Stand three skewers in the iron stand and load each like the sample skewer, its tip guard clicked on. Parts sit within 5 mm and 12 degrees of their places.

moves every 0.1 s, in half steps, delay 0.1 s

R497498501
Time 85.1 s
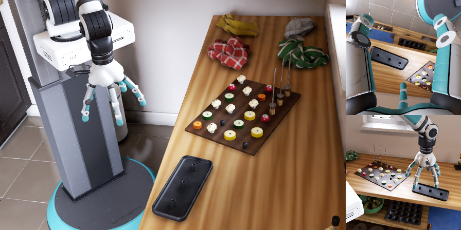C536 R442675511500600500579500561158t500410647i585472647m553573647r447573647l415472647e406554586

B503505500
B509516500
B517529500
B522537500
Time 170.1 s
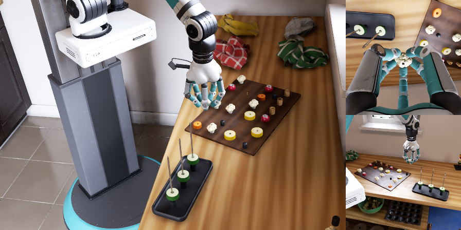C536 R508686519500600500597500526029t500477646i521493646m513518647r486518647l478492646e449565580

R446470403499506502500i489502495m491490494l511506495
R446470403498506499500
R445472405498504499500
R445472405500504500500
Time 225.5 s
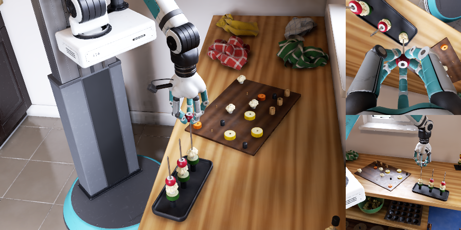C536 R497687506500600500567500574024t500479647i518494646m512516647r488516647l481493647e446568573

R499526504i491504496m494490495r505490495l511504495
R497534501
R497556501t500508496m495491495l510504495
R497574501
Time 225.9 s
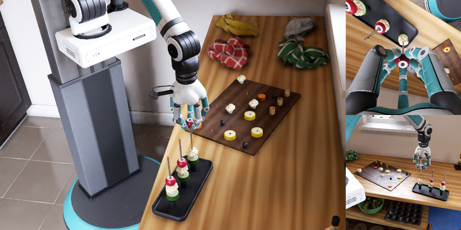C536 R498696506500600500567500574025t500479647i518494647m512516647r488516647l480493647e448571570

R497584501
R497580501
R497560501
R497536501t500506497i494503497m496493497r503492496l508503496
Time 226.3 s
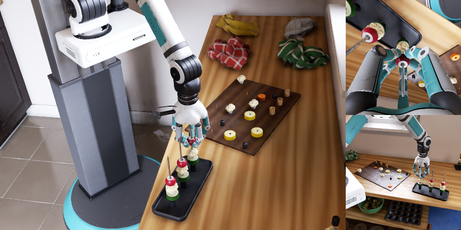C536 R498713507500600501567500574025t500479647i518494647m512516647r488516647l480493647e453579564

R497516501t500502499i498501499m499498499r501497499l503501499
Rt500499500i501500500m500501500r500501500l499500500
hold
Rt500499500i501500500m500500499r499501500l499500500
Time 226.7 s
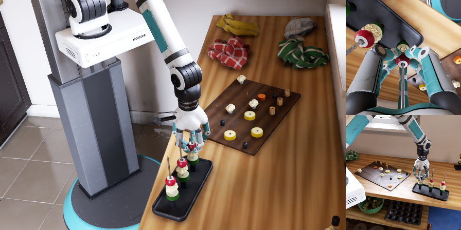C536 R498715507500600500567500574028t500477647i520494647m512517648r487518648l479493648e454580564

Rt500499500m501500500
Rt500497500i503499500m502502500r498502500l497499500
Rt500495499i506498499m505506499r497504499l495498499
Rt500497499m503505499l496499499
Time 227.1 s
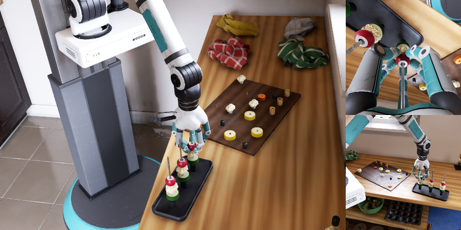C536 R498715507500600500567500574033t500475647i522493647m514519647r486519647l477492647e454580564

Rt500499500i503499500m502503500
R498494499t500499500i502499500m501501500
R498484499t500496500i504499500m502503500r498504500l496499500
R497468501t500494500i506498500m503504500r497505500l495498500
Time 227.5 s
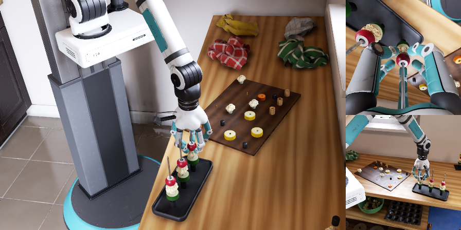C536 R498714506500600500567500574040t500472646i526492646m516522647r484522647l474492647e453579564

R497444501r497504500
R497422501500502500500l497499500
R497404501500508500500
R497396501502514501500
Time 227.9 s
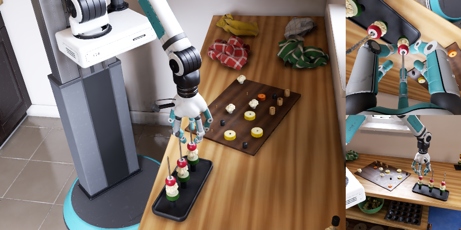C536 R498698507500600500569500572049t500467647i531490647m519526647r481526647l470490647e449572570

R500398504502518501500
R505414509500518500500
R515440521500516500500
R529472535500514500500
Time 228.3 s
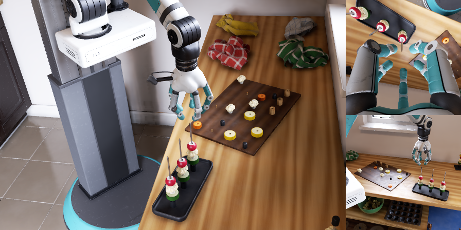C536 R500680509500600500578500563049t500467647i531490647m519526647r481526647l469490647e445565577

R543510549500516500500
R550538558502518501500
R551556561502520501500
R551564561501522498500
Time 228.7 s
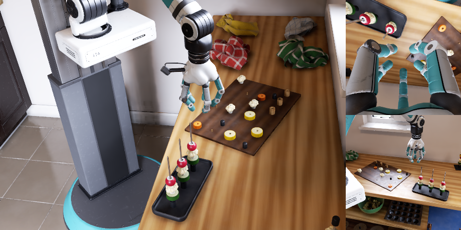C536 R510687521499600501585500552049t500467647i531490647m519526647r481526647l469490647e451566580

R551566561499522497500
R549568560500522500500
R550568558500522500500
R549570556501522498500
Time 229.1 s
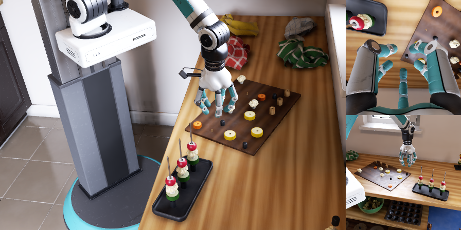C536 R522702534499600500593501537049t500467647i531490647m519526647r481526647l469490647e461572580

R543574554501520498500
R536578546501516498500
R526576532499510497500
R516566519
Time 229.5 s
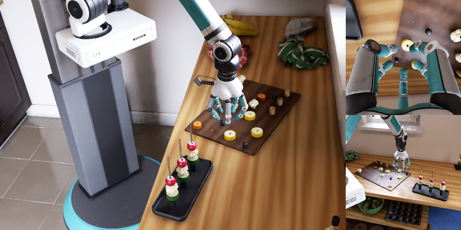C536 R531721544500600500597500525049t500467647i531490647m519526647r481526647l469490647e471581580

R505546510
R499524504
R497508501500500500500
hold
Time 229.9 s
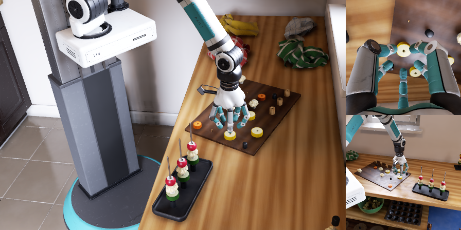C536 R531726545500600500597500525049t500467647i531490647m519526647r481526647l469490647e474586579

hold
hold
R498506499
R498520499
R497538501
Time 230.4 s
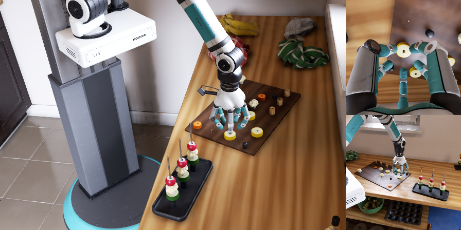C536 R531728544500600500597500525049t500467647i531490647m519526647r481526647l469490647e475587579

R497548501t500502500i498501500m498498500r501498500l502501500
R497540501t500505500i495502500m496495500r503496500l505502500
R497526501
R496512500t500505500i495502500m496495500r503496500l505502500
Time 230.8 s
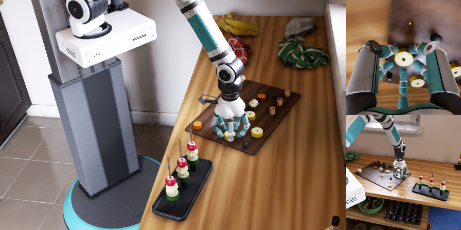C536 R531737545500600500597500525041t500471647i528491647m516523647r483523647l473491647e478593577

Rt500505500i495501500m496495500r503496500l505502500
Rt500505500i495501500m496495500r503496500l505501500
Rt500500499i495501500m500499499r502498500l505501500
Rt500502499i498501499m498496498r502498499l503501499
Rt500506498i494502497m495492496r505494497l507502497
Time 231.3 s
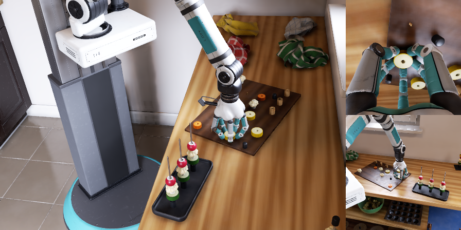C536 R531737545500600500597500525036t500473647i524492648m515520648r485521648l476492648e478593577

R497496501t500510496i489504494m491489494r507490494l511504494
R497486501t500511495i487504493m490487493r508488493l513504493
R498470499m491488493
R497444497t500509496i488504494r507489494
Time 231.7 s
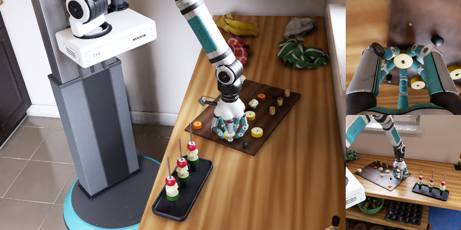C536 R531736545500600500597500525033t500475647i523492646m514519647r486520647l477493647e477591578

R495422490i489504495
R491408468
R484410448500502500500
R481420428
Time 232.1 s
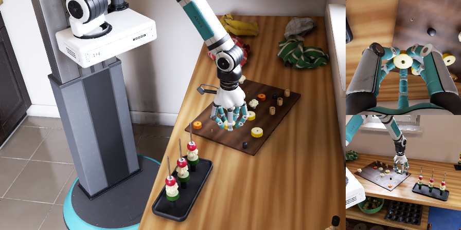C536 R530719540500600500597500525033t500475647i523492646m514519647r486520647l477493647e470581579

R478434414502502501500
R475448404
R470456400500502500500
R463460402
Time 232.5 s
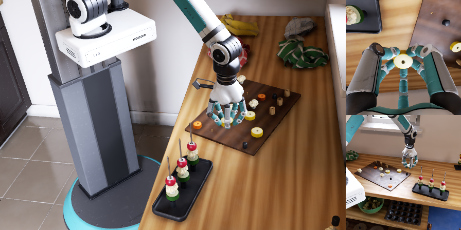C536 R526706521500600501597500524033t500475647i523492646m514519647r486520647l477493647e464581572

R457460406498502499500
R450458409
R442458413500502500500
R433458420500502500500
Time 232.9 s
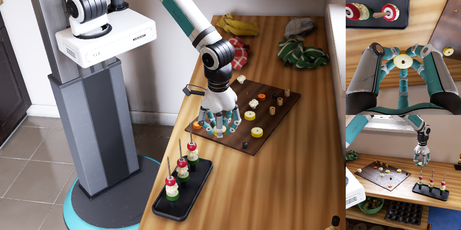C536 R517697500500600501597500522033t500475647i523492646m514519647r486520647l477493647e457582565

R426460426
R422460431498502499500i489505495r506488494
R417460433
R413460438500502500500
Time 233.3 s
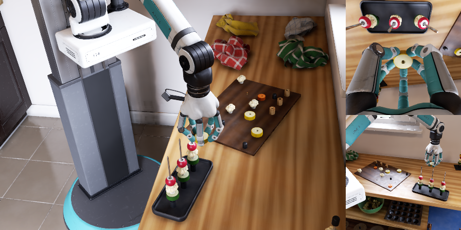C536 R501689484501600500598499521033t500475647i523492646m514519647r485520647l477493647e449580560

R415464443
R426480454
R439496463
R464512477
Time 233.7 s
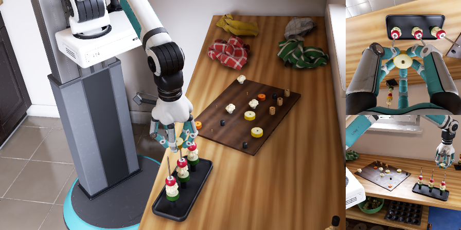C536 R484683472501600501598499520033t500475647i523493646m513519647r485520647l477492647e442581556

R483520489
R494514500
hold
hold
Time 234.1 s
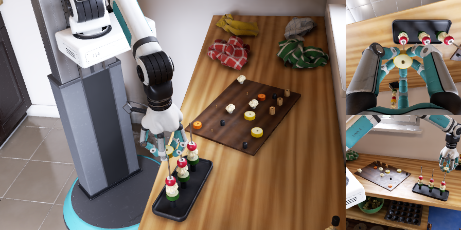C536 R481687470501600501598499520033t500474647i523493646m513519647r485520647l477492647e441582554

R499498502
R500500500i490504495m493488494r506489494
R501508503
R501516503t500508497i491504496m494489495r505490495l511504495
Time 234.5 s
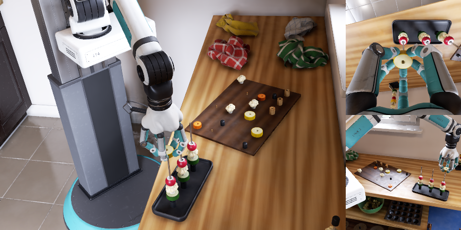C536 R481687470501600501598499520033t500474647i523493646m514519647r485520647l477492647e442582554

R499522502
R499526502m494490495
R499540502i492504496r505491496
R497554501t500508497l510504495
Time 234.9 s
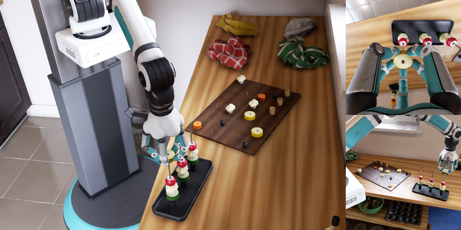C536 R482692470501600501598499520034t500474647i523492647m514519647r485520647l477492647e443585552

R497566501
R497566501m495490495
R499550502
R499530502t500506498i494503497m496493497r504493497l508503497
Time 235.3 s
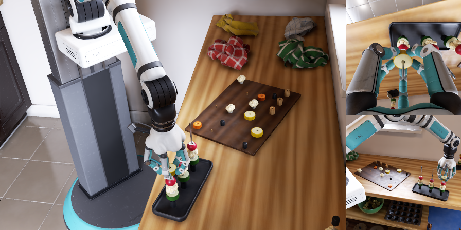C536 R481707470501600501598499520034t500474647i523492647m514519647r485520647l476492647e444591548

R497512501t500502499i498501499m498498499r501498499l503501499
R497504503t500499500i501500500m500501500r499500500l499500500
Rr499500500
Rt500499500i501500500m501500500r499500500l499500500
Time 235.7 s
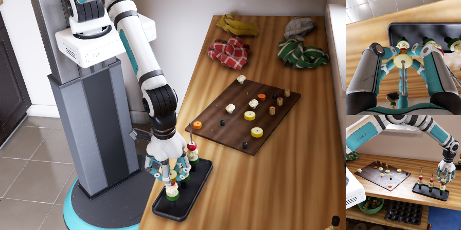C536 R481709470501600500598499520036t500473647i524492647m514521648r484521647l475492647e444592548

Rt500499500i501500500m501500500r499501500
Rt500497500i503499500m502502500r498502500l497499500
Rt500494499i505498500m505506499r497505499l494498499
Rt500496499m504505499r498504499l495498499
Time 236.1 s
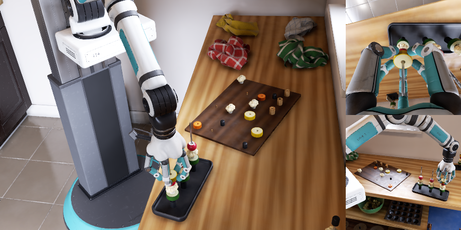C536 R481709470501600501598499520040t500471647i526492647m515522648r483523647l474492647e445592548

R497494501t500501500i501500500m501501500r500501500l499500500
R499484502t500499500i503499500m501502500r499502500l498499500
R499468502t500499500r499501500
R500444500
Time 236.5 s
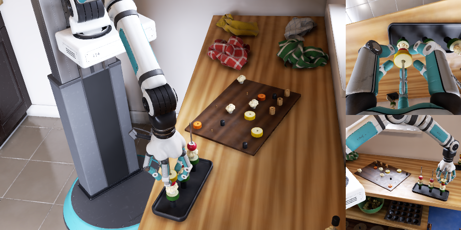C536 R481708470501600501598499520047t500469647i529490647m518525647r482525647l470490647e444590549

R498420499i501500500
R497402501
R500398504
R511408515
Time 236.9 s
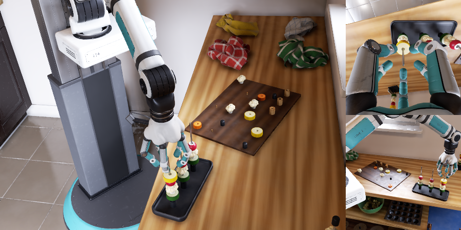C536 R481690470501600500598499520049t500467647i531490647m519527647r481526646l469490646e442582554

R524430527
R541460544499498502500
R556490559
R565518569
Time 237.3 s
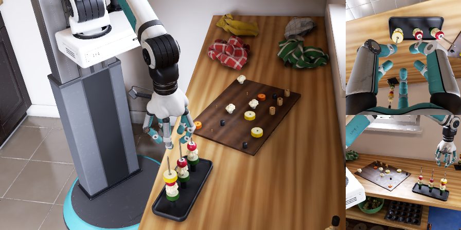C536 R488678477500600500598500521049t500467647i531490647m519527647r481526646l469490646e444576561

R567534571
R567542571500498500500
R565546571
R565548571501498498500
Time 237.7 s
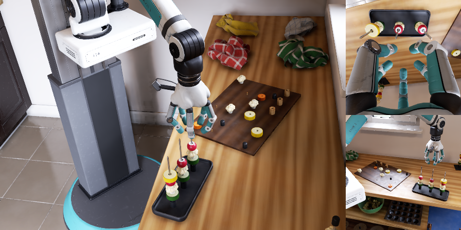C536 R505687494499600499598501522049t500467647i531490647m519527647r481526646l469490646e451576566

R565546569
R564546568
R563546570500498500500
R565546569
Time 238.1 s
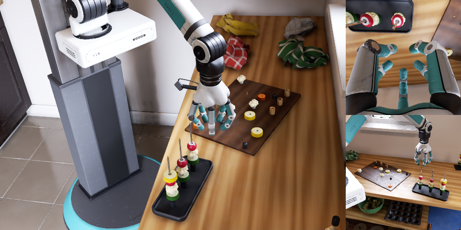C536 R518696507500600500597500523049t500467647i531490647m519527647r481526646l469490646e459578570

R565546569
R564546568
R564546568501498498500
R564546568
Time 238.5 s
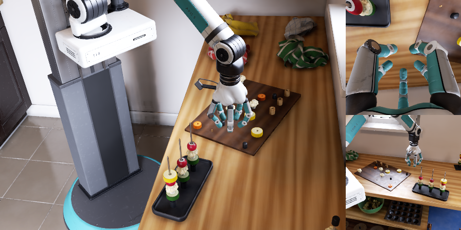C536 R532707522499600499597501523049t500467647i531490647m519527647r481526646l469490646e469584574

R564546568
R565546571500498500500
R562544567
R554542560
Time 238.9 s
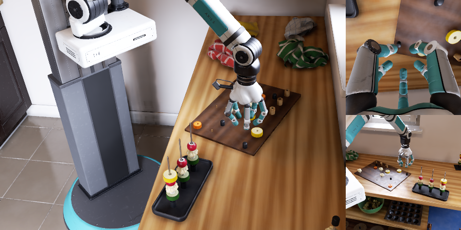C536 R547717538499600500597501525049t500467647i531490647m519527647r481526646l469490646e479592579

R544536547
R525530529
R510520513
R501508503
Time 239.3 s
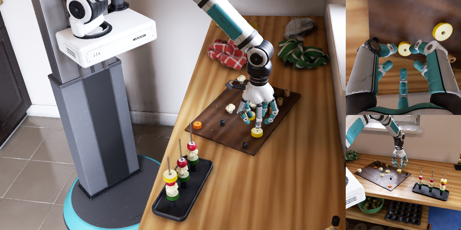C536 R555725546499600500597501525049t500467647i531490647m519527647r481526646l469490646e484599582

hold
hold
hold
R497508501
R497520501
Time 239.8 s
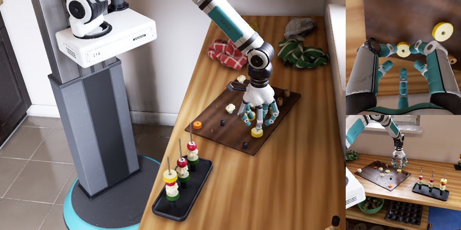C536 R555727546499600500597501525049t500467647i531490647m519527647r481526646l469490646e484599582

R496538500501500498500
R496546499t500502500i498501500m499498500r501499500l501500500
R496540499t500505500i495502500m497495500r503496500l504501500
R498526499
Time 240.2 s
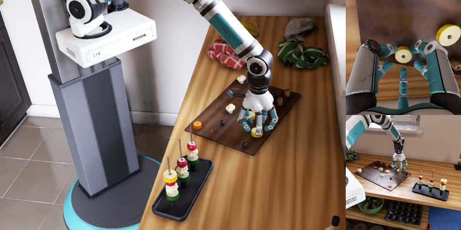C536 R555735546500600500597500525048t500468646i530490647m519526647r481526646l469490646e486605580

R497512501t500505500i495501500m497495500r503496500l504502500
Rt500505500i494501500m497495500r503496500l504502500
Rt500505500i494501500m496495500r503496500l504502500
Rt500499500i494502500m499499500r503496500l505501500
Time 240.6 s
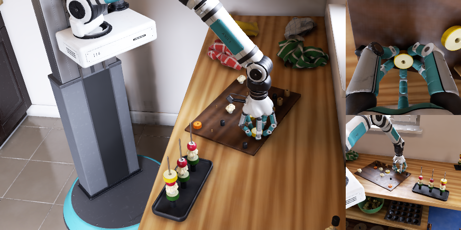C536 R555737546500600500597500525037t500474647i524492647m515521647r484522647l474492647e487606580

Rt500499499i499501499r500500499l505501500
Rt500503499i497502498m497496498r502498499l501500499
R497496501t500507498i492503496m494492496r505494497l506502497
R497486501t500510497i487504494m492488494r508490495l510503495
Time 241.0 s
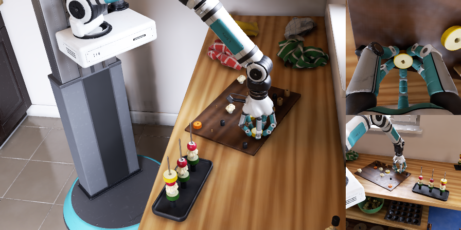C536 R555737546500600500597500525036t500474647i523492647m514520647r484521647l476492647e487606580

R496472500t500508497i489504495m493490495r507491495l509503496
R491448494
R485426488
R467414474
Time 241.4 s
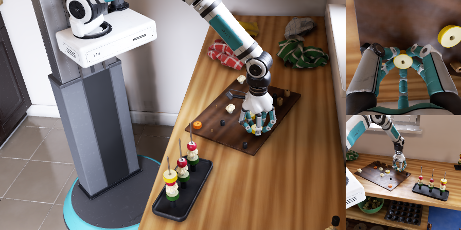C536 R554730545500600500597500525034t500475647i522492647m514520647r485521647l476492646e484599581

R451416461
R437428447
R431438441t500508497m494490495r506491496l509503496
R425446438t500509496i489505495m493489494r507490495l510503495
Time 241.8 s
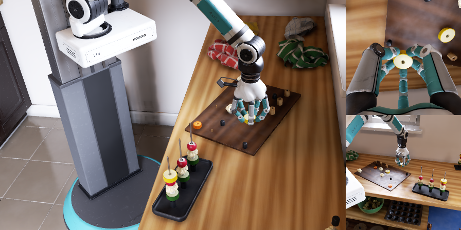C536 R544713536501600500597500525034t500475647i522492647m514520647r485521647l476492646e473586578

R425448438
R423448438
R424448436r507489494
R424448436
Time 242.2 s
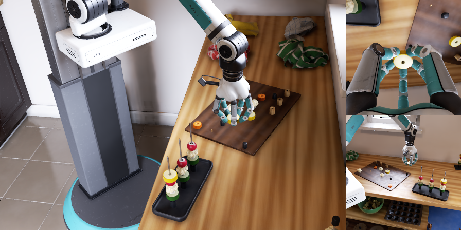C536 R528702522501600500597499525034t500475647i522492647m514520647r485521647l476492646e463578574

R426448437t500509496i488505494m493488494l511503495
R425448438
R423448438
R423448438
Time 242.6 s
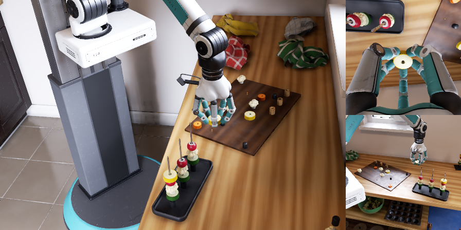C536 R512691508501600500597499525034t500475647i522492647m514520647r485520647l476492646e453573571

R426450437
R425458438
R429468440
R441494453
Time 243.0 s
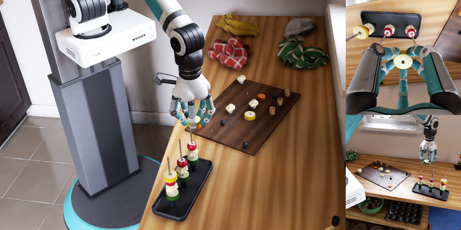C536 R497682494501600500597499525034t500475647i522492647m514520647r485520647l476492646e445571568

R459518467
R479528483
R490526494
R496516500
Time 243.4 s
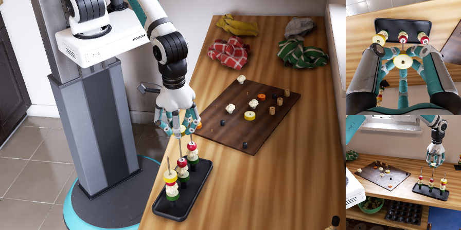C536 R489685488500600500597500525034t500475647i522492647m514520647r485520647l476492646e444573564

hold
Rt500510495r507489494l510504496
hold
Rm493489494l509503496
